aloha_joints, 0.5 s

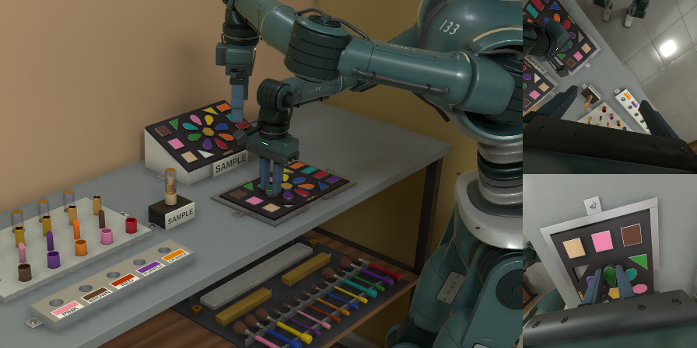R joints 42 37 -60 102 -126 94 1, 423 -169 872, 0 0 -100, 79 -61 0, 23. L joints 102 14 -92 82 -78 92 -112, 481 17 1125, 0 0 -100, 0 100 0, 110. Torso joints 478. Base. Camera 368 1507 1672, 4 -91 -42, -100 -6 3
[1.783, 0.250, -1.611, 1.431, -1.369, 1.612, -1.959, 1.00, 0.741, 0.646, -1.049, 1.781, -2.198, 1.642, 0.024, 0.20, 0.478, 0.000, 0.000, 0.000]

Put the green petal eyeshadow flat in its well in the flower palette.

[1.783, 0.250, -1.611, 1.431, -1.369, 1.612, -1.959, 1.00, 0.731, 0.646, -1.056, 1.771, -2.207, 1.624, 0.020, 0.18, 0.478, 0.000, 0.000, 0.000]
